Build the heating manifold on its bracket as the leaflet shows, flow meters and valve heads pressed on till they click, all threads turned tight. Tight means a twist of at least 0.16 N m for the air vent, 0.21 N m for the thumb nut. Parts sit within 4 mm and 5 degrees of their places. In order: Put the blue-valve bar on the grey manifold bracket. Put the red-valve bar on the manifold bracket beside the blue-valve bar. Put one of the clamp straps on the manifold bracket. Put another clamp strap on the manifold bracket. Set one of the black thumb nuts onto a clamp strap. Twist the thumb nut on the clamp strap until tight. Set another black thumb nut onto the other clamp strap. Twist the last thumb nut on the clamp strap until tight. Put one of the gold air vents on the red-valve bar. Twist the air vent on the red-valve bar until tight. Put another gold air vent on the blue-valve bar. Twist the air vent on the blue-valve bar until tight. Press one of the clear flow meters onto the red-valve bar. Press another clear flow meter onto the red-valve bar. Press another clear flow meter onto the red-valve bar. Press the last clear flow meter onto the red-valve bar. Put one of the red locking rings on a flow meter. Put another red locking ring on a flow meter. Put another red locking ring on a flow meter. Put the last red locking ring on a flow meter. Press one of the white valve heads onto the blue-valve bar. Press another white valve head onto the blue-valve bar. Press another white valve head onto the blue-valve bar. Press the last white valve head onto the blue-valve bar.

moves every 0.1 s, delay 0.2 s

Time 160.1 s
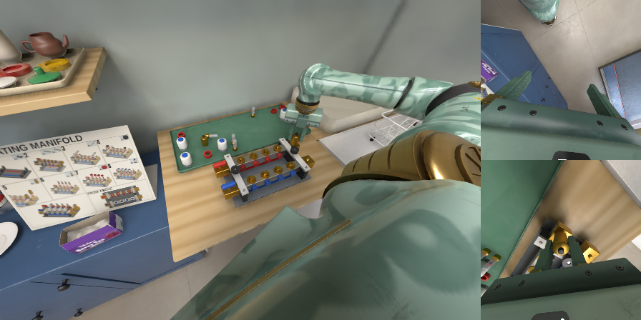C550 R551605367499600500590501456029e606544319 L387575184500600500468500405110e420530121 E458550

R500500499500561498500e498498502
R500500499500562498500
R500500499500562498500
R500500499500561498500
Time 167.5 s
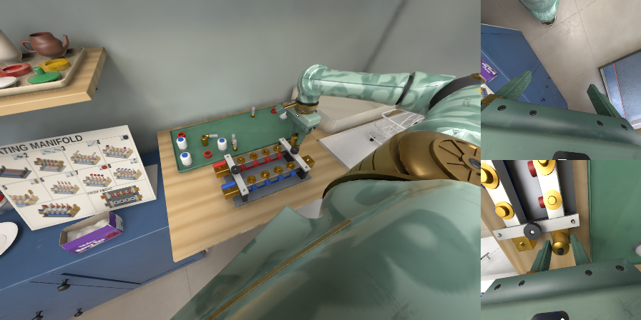C550 R551605367500600500452500588037e605540320 L387575184500600500468500405110e420530121 E458550

R501500500499440501500
R500500500499440501500e500503498
R500500500499440501500
R500499500499441501500
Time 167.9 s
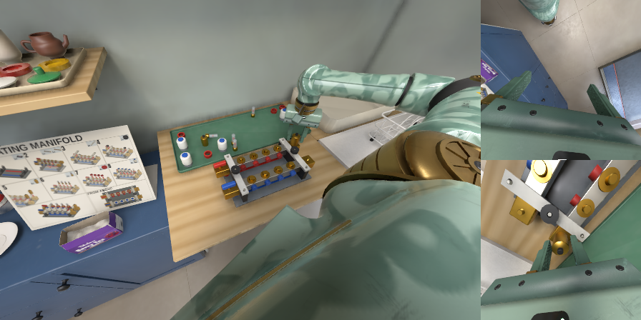C550 R551605367499600500402499522037e606541320 L387575184500600500468500405110e421530121 E458550

R500500499499441500500
R500500499499441501500
R500500500499441501500e500504498
R501499500499441501500
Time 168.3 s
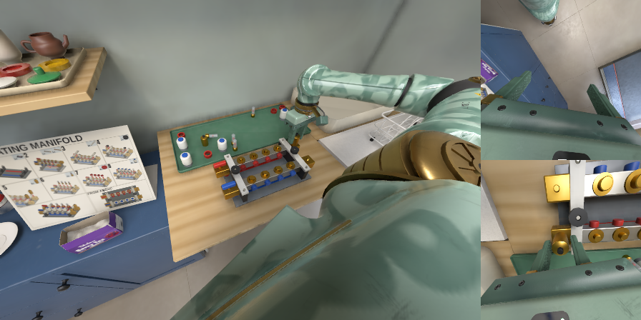C550 R551605367500600500419500441037e606542320 L387575184500600500468500405110e421530121 E458550

R500499500499441501500
R500500500499441500500
R500500500499440501500e500503499
R500500500499441501500
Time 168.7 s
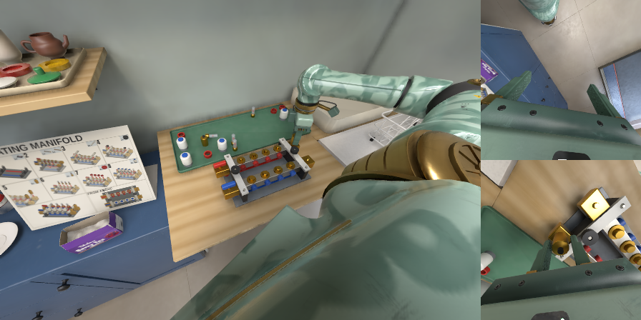C550 R551605367500600500491499400037e606543320 L387575184500600500468500405110e420530121 E458550

R500500500499441501500
R500500500499442501500
R500499500499441501500e500503499
R500499500499441501500
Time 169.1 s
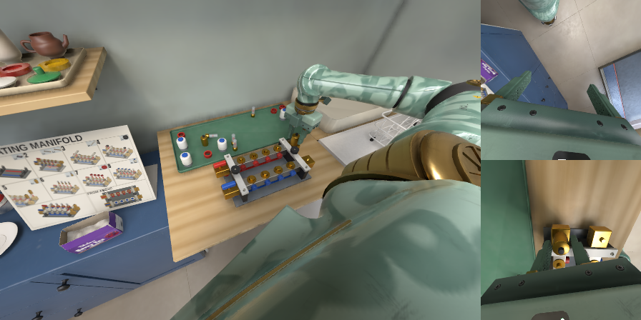C550 R551605367500600500569500428037e605543320 L387575184500600500468500405110e420530121 E458550

R500500500499440501500
R501500500499444501495
R500500500500465500500e500503499
R500500499500487500495
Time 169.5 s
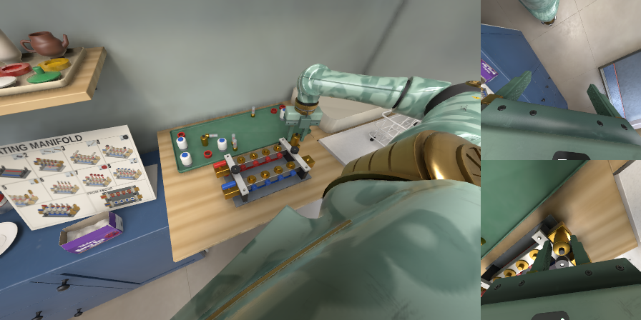C550 R551605367500600500600500504035e605543320 L387575184500600500468500405110e421530121 E458550

R500499500500498500500
R500499499500500500495
hold
hold
hold
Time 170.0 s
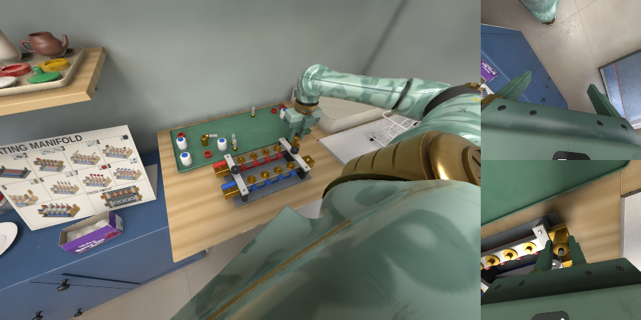C550 R551605367500600500597500526029e606544319 L387575184500600500468500405110e421530121 E458550

R500500499500524500492
R500500499501548499500
R500500499501559499500
R500500499501559498500e499501500
R500500499501559498500
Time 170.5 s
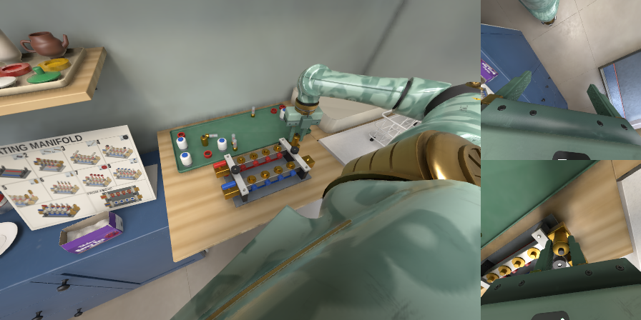C550 R551605367500600500600500493029e606544319 L387575184500600500468500405110e420530121 E458550

R500500499501560498500
R500500499501559497500
R500500499501559498500
R500500499500560498500e498499502
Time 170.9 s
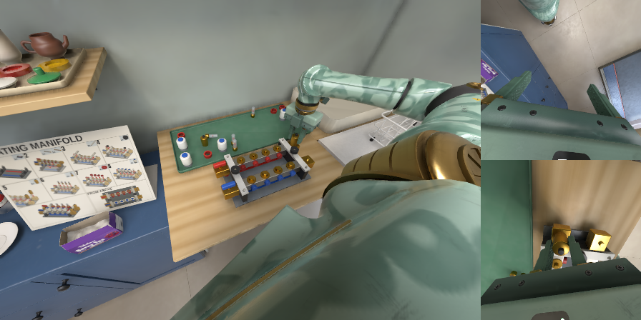C550 R551606367499600500560501420029e606544319 L387575184500600500468500405110e420530121 E458550

R500500499500560499500
R500500499500559499500
R500500499500559498500
R500500500501559498500e499501500
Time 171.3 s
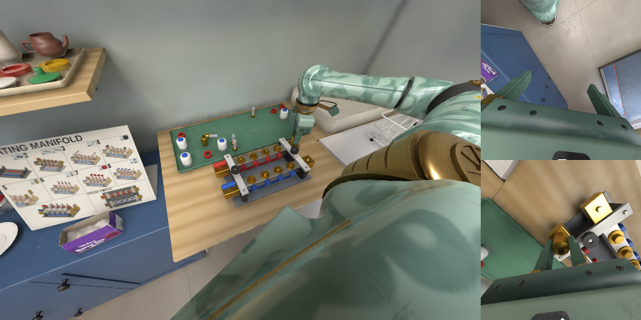C550 R551606367499600500479500402029e606543319 L387575184500600500468500405110e420530121 E458550

R500500500501559499500
R500500500501560499500
R500500500502560498500
R500500500502561498500
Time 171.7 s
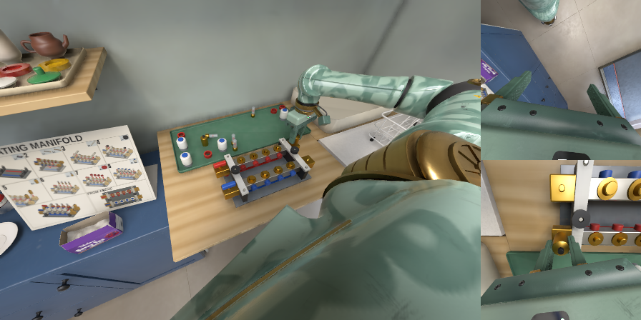C550 R551606367499600499413499451029e606543320 L387575184500600500468500405110e420530121 E458550

R500500500501562498500
R500500499501561498500e499501500
R500500500501561498500
R501500501501562497500
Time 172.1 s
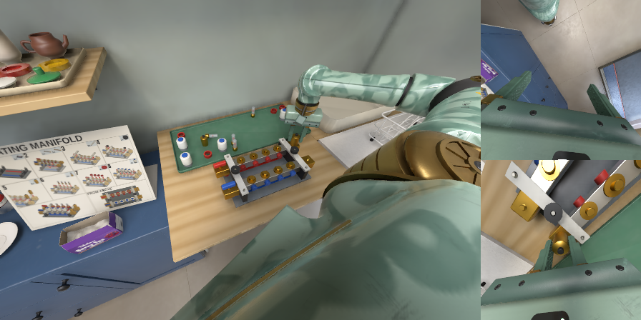C550 R551606367499600500406499533030e606541320 L387575184500600500468500405110e420530121 E458550

R500500499500558498500
R499500499500538498500
R500500500500516498500
hold
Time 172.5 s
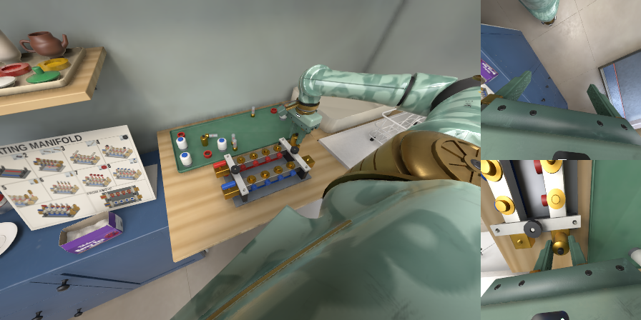C550 R551605367499600501461499592030e606541319 L387574184500600500468500405110e420530121 E458550

R500500500499502500500
hold
hold
hold
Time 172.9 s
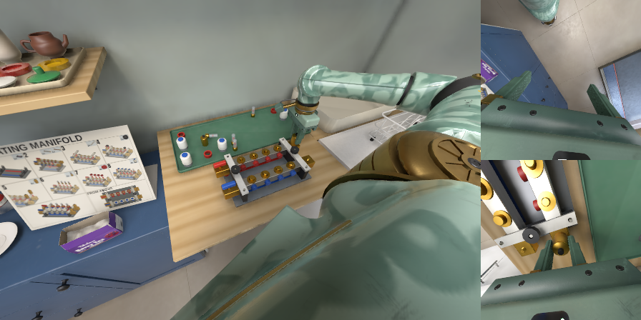C550 R551605367500600501473499596029e606540320 L387575184500600500468500405110e420530121 E458550

hold
R500500500499501500510
R500500500499501500508
hold
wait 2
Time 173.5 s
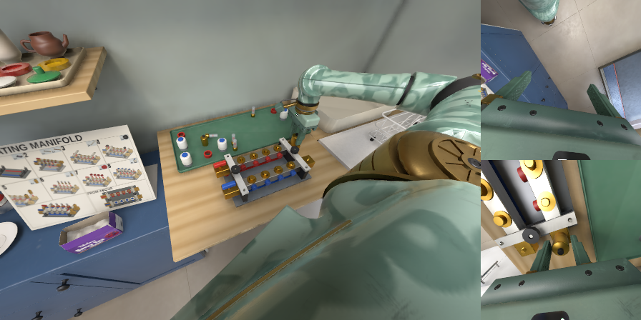C550 R551605367499600501474499597037e606540320 L387575184500600500468500405110e421530121 E458550

hold
R500486500
R498473500
R490465502500497499500
R480466504500493499503
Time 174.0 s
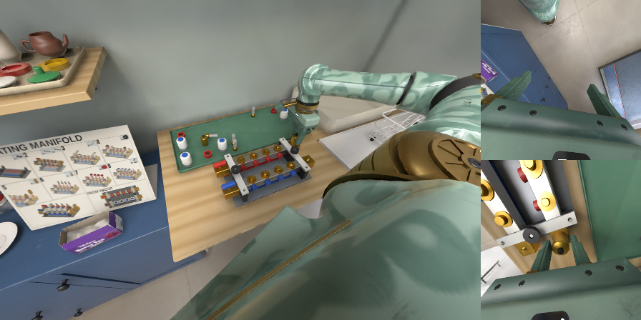C550 R551603367500600500474500597037e606540320 L387575184500600500468500405110e421530121 E458550

R465481507500488500500
R453500508500485500500
R448510508500483500500e463492534
R447512509500482500500e459491533
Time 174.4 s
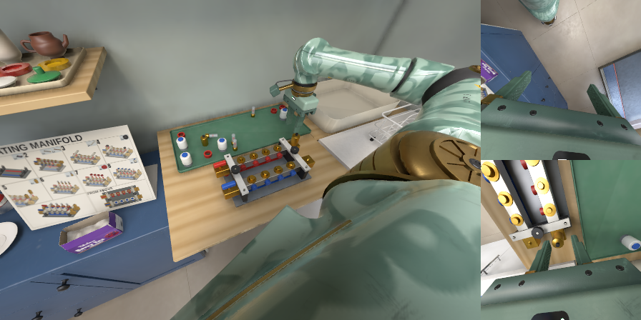C550 R543591368500600500465500594040e601538325 L387575184500600500468500405110e420530121 E458550

R447511509500482501500e457491529
R448511509500483501500
R447511509500483500503
R447512509500483500500
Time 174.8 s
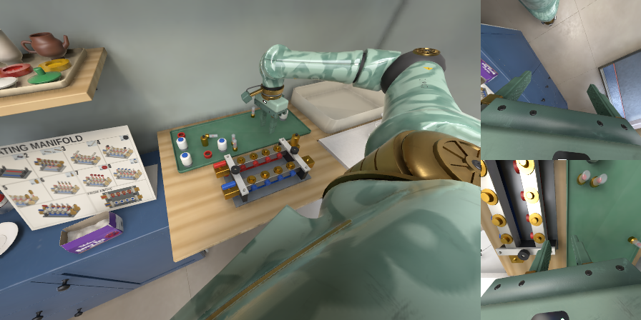C550 R521596372500600500444500583040e585535339 L387575184500600500468500405110e420530121 E458550

R447512509501483501500
R447512509501482501500
R447511510500482501500
R447511510500482501500
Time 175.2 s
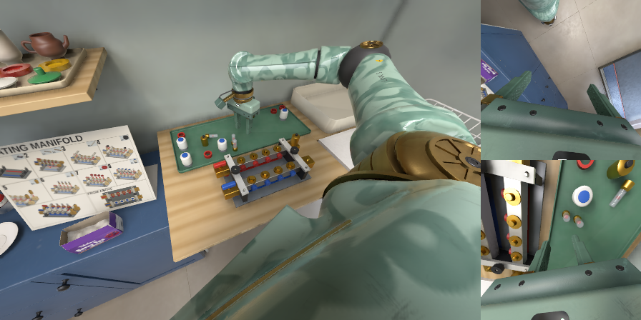C550 R499601376501600500425501566043e564535348 L387575184500600500468500405110e421530121 E458550

R447511510501482501500
R448511509501483501503
R454510508501485501500
R461508507501488500500
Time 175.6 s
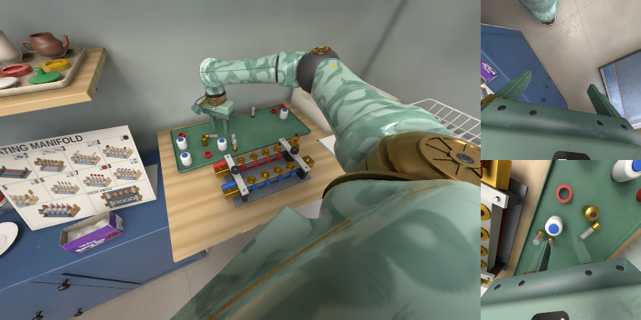C550 R477606380500600500411500545043e542539350 L387575184500600500468500405110e421530121 E458550

R477504505501492500500
hold
hold
hold
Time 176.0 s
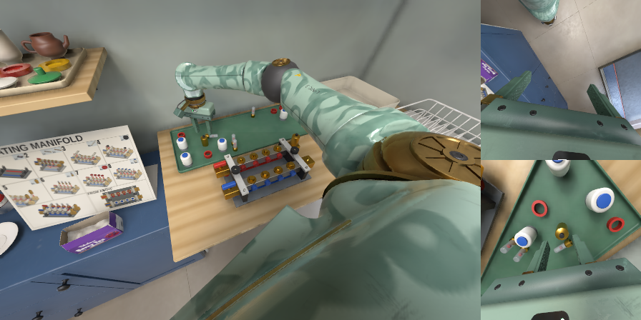C550 R461609382501600500404501529046e523543347 L387575184500600500468500405110e421530121 E458550

hold
hold
R499511497
R498522494
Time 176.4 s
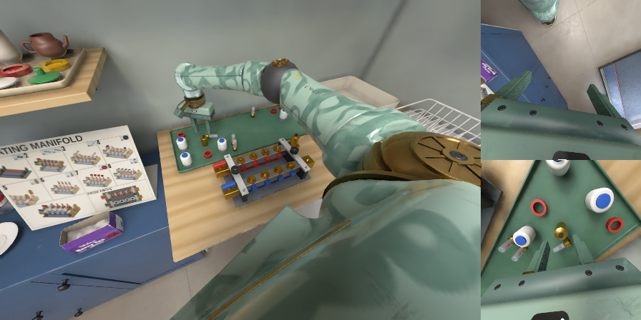C550 R461609383500600500404500528046e523543347 L387575184500600500468500405110e420530121 E458550

R499527495
R500523498
R500514499
hold
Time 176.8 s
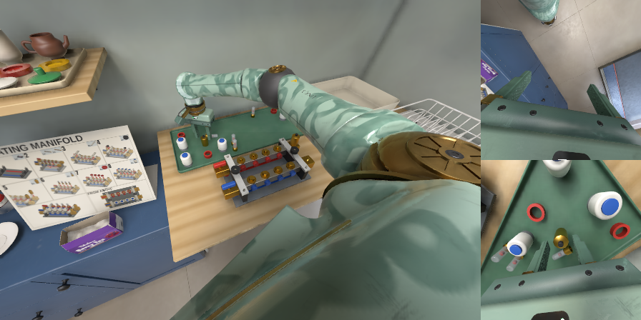C550 R460616381500600500404500528046e522547347 L387575184500600500468500405110e421530121 E458550

R501500500
R501500500500500501495
hold
R500499500500500500495
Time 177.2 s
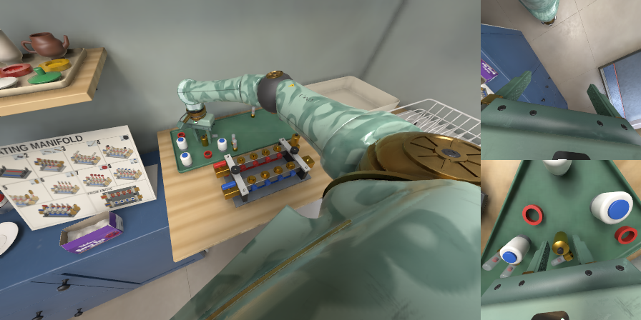C550 R460620381500600500404500528046e522549346 L387575184500600500468500405110e421530121 E458550

hold
R500500499500500500495
hold
R501500500500500500495
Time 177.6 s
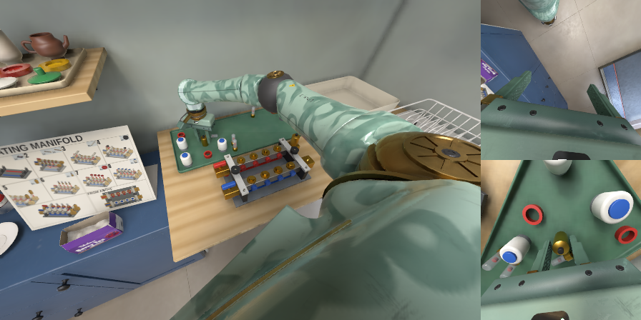C550 R460620381500600500404500528036e522549346 L387575184500600500468500405110e421530121 E458550

hold
R500499500
hold
R500499500500500500495
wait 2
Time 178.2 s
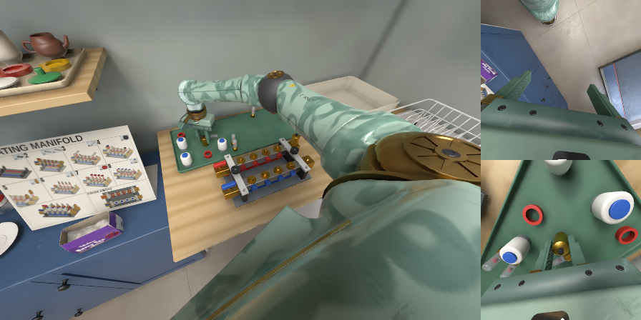C550 R460620381500600500404500528029e522549346 L387575184500600500468500405110e421530121 E458550

R501486499
R503472499e508482505
R510460497500499500500e519474507
R520457493499497500500
R532463488499495500500
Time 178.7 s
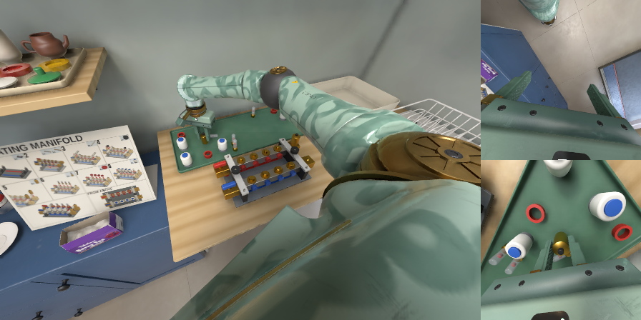C550 R461615381500600501404499528029e524546347 L387575184500600500468500405110e421530121 E458550

R543473485499493500500
R549485482499492499500
R550492481499492499500
R552496480499492499500
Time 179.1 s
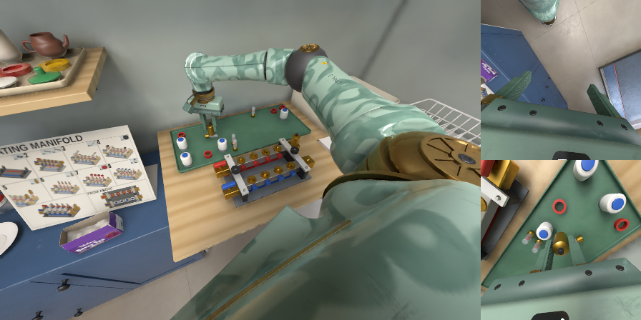C550 R472600376499600501402499521029e540537350 L387575184500600500468500405110e421530121 E458550

R551496481498491500500
R552496481498491500500
R552495481499491499500
R552495480499492499500
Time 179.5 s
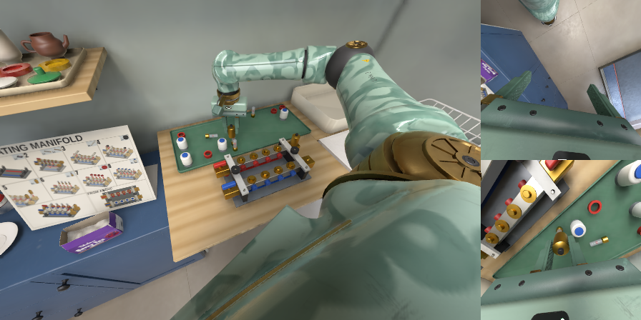C550 R493597369499600501400499510029e563536348 L387575184500600500468500405110e421530121 E458550

R552496480499491500500
R551496481499491500500
R552496481499491499500
R552495481499492499500
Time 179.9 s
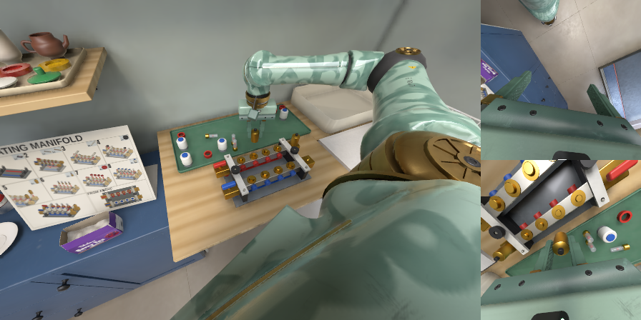C550 R514596361499600500400499497029e584537339 L387575184500600500468500405110e421530121 E458550

R551496481499492500500
R551496481499491500500
R551496481500491500500e537508452
R549500482500492499500e531512452
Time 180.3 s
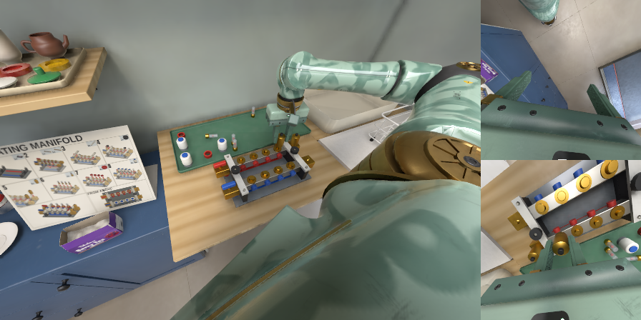C550 R535594353499600500401499485029e602538324 L387575184500600500468500405110e420530121 E458550

R544506484499493499500
R530514489499495499500
R515519494
R505514498500499500500
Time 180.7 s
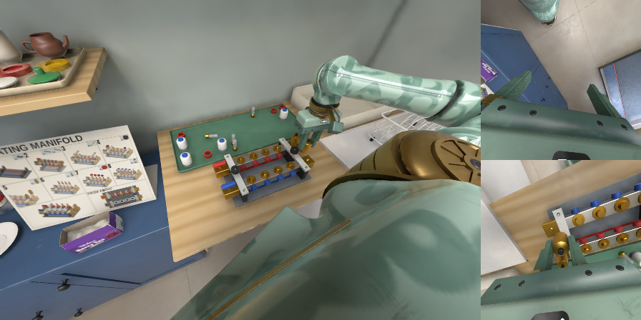C550 R555595346499600500403499474029e615542304 L387575184500600500468500405110e420530121 E458550

R501505500
hold
hold
R501502504502500500500
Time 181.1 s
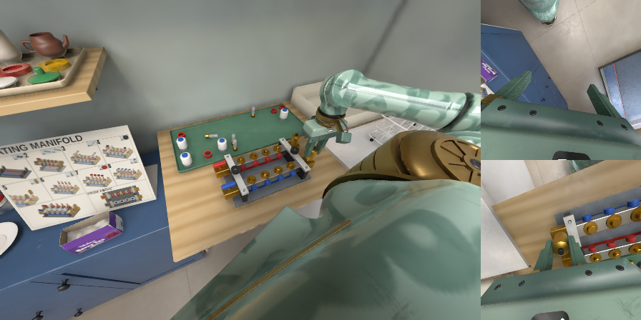C550 R559600344500600500404500472029e617543300 L387575184500600500468500405110e421530121 E458550

R502505507503500500500
R502506505
R502507501e499505498
R501508500
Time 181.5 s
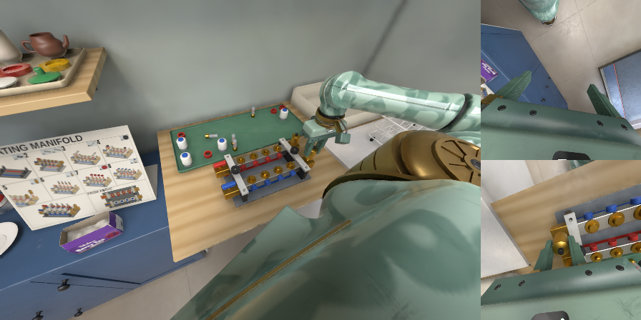C550 R559601346500600502404500472029e617544300 L387575184500600500468500405110e420530121 E458550

R500508500
hold
hold
hold
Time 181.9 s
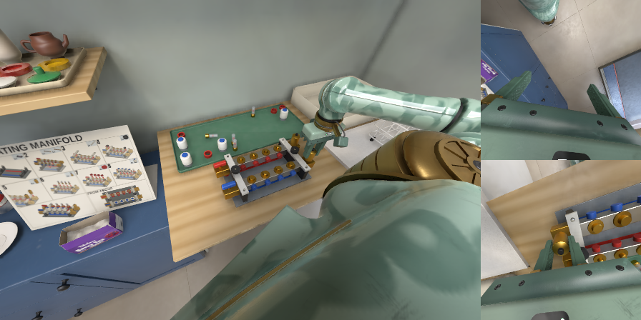C550 R560604346500600503404500472029e617545300 L387575184500600500468500405110e421530121 E458550

R500501500501522500500
R500501500501543499500e500495504
R500501499501553499500
R500501499501553498500e499494505
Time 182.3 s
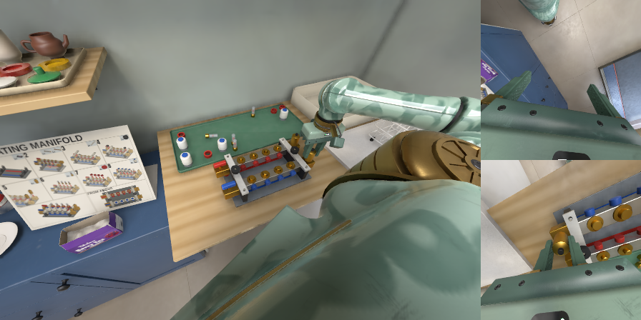C550 R560605346500600503400500491029e617544300 L387575184500600500468500405110e421530121 E458550

R500501499501554498500
R500501499500555498500e498492507
R500501499500553498500
R500501499500550498500e498493506
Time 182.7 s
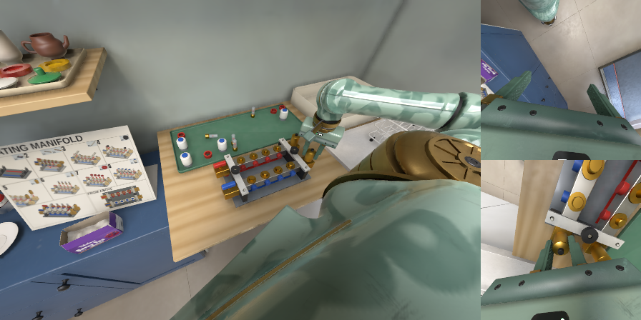C550 R559605346501600503422499563029e616542301 L387575184500600500468500405110e420530121 E458550

R500501499500533499500
hold
hold
hold
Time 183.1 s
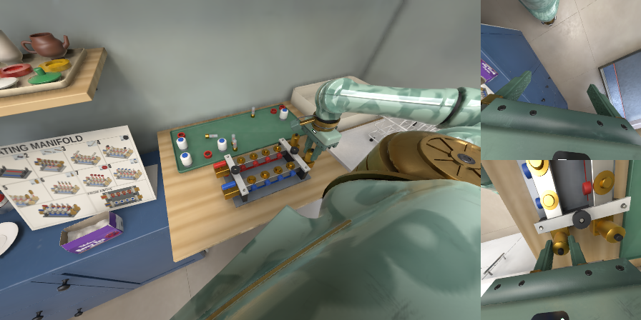C550 R559605346502600501469499595029e616539303 L387575184500600500468500405110e420530121 E458550

R500500499499498499510
R500500499499493500508
R500500500498473502500e500506498
R500500500497452503500
R500500500497440502500e502508497
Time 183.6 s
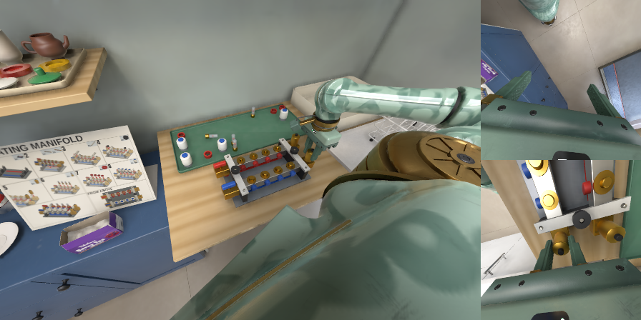C550 R559605346502600501466499594029e616539303 L387575184500600500468500405110e420530121 E458550

R500499500498438501500e500508499
R500499500499438501500
R500500500499438501500e500509499
R500500500499439501500
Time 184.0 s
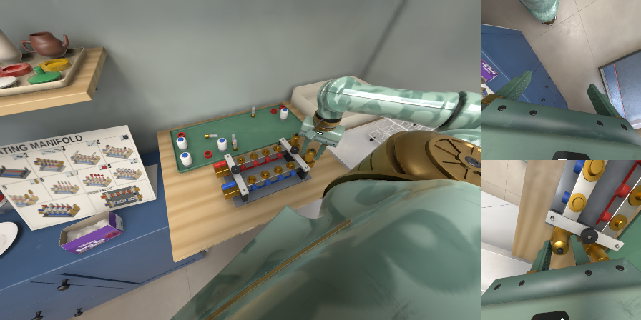C550 R559605346500600500410500544037e616542302 L387575184500600500468500405110e420530121 E458550

R500500500499439501500e499510499 Le500501499
R500499500499438500500
R500500500499439500500e499509500
R500501499499440500500e499510499
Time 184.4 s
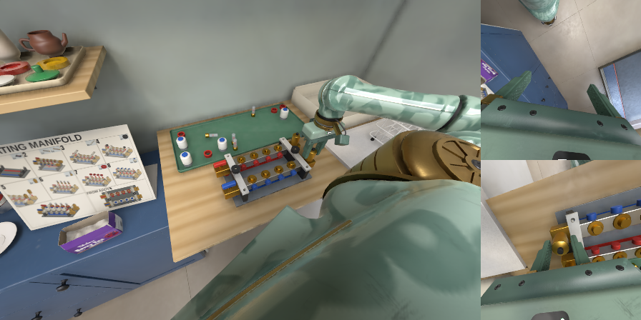C550 R560604346499600500409500458037e616545301 L387574184500600500468500405110e421531121 E458550

R500499500499439501500e499513497
R500499500499438501500
R500500500499439501500e498511499
R500500500499439500500
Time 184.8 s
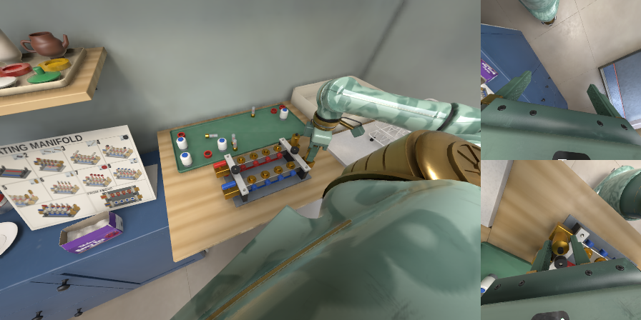C550 R559605346500600500475500403037e616550300 L387575184500600500468500405110e420531121 E458550

R500500501499438501500e498511499
R500500500499439501500e498512498
R500500500499439501500e497515498
R500499500499439501500
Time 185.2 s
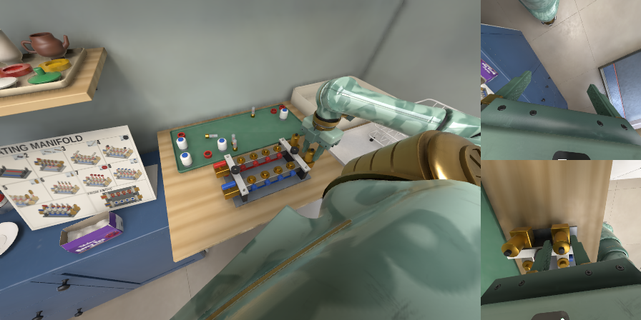C550 R559605346500600500559500420037e615554300 L387575184500600500468500405110e420531121 E458550

R500499500499439501500e496514499
R500500500500438501500
R500500500500443501495e495515498
R500500500500464500500
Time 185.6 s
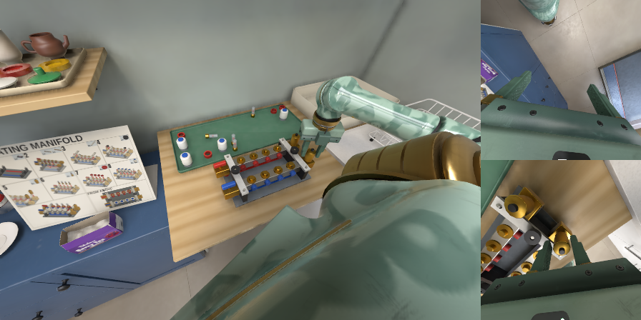C550 R559605346500600499600500495037e614559300 L387575184500600500468500405110e420531121 E458550

R500500500500486500500
hold
hold
R500500500500500500495
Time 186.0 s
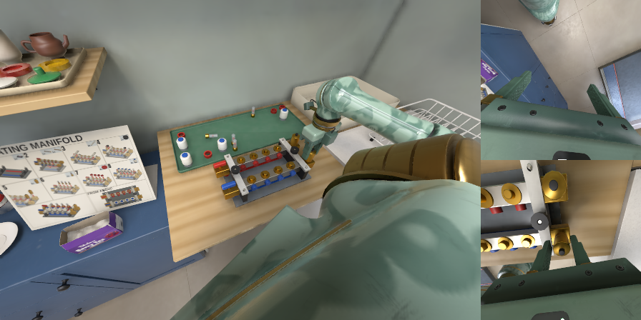C550 R559605346500600500588500548037e613563299 L387575184500600500468500405110e420531121 E458550

hold
R500500499500500500495
hold
hold
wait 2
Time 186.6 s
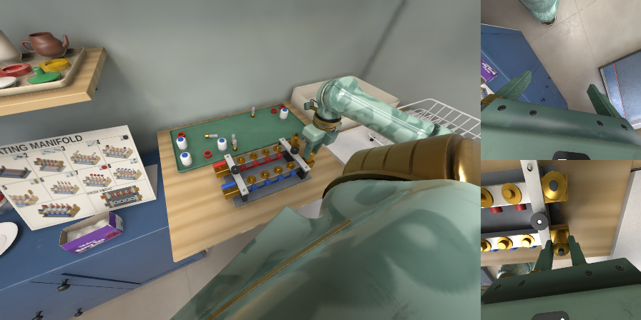C550 R560605346500600501588500548029e613563299 L387575184500600500468500405110e420531121 E458550

R500500499500525500500e501495501
R500500499500550499500e504488502
R500500499501561499500e503486503
R499500499501562499500
R499500499501563498500e503485504
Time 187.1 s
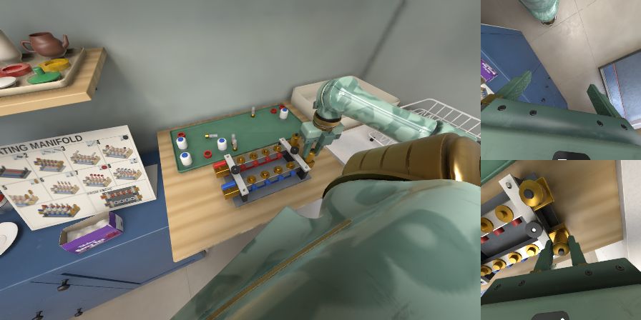C550 R560605346500600500600500506029e613561299 L387575184500600500468500405110e420531121 E458550

R499500499500562498500
R499500499500562498500e502487504
R499500499500562498500
R499500499500562498500e501488504
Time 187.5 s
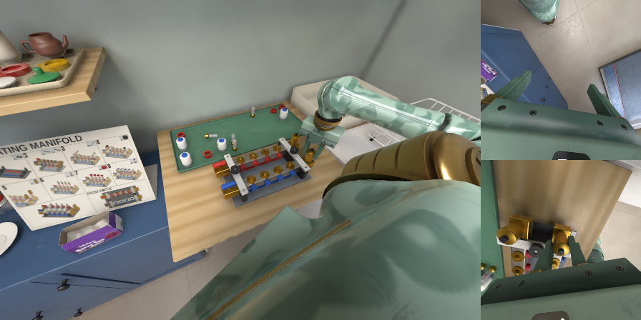C550 R560605347499600500567501426029e615556299 L387575184500600500468500405110e420531121 E458550

R498500499500562499500
R498500500500563499500e501488504
R498500500500562499500
R498500500501562499500e500490503
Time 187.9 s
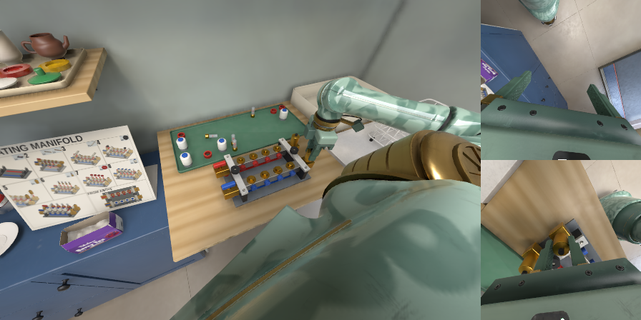C550 R560605346500600500484500401029e615551300 L386575184500600500468500405110e420531121 E458550

R498500501501562499500e500494502
R499500501501563499500
R499500501501563499500e500490503
R499500501502562498500e501492503
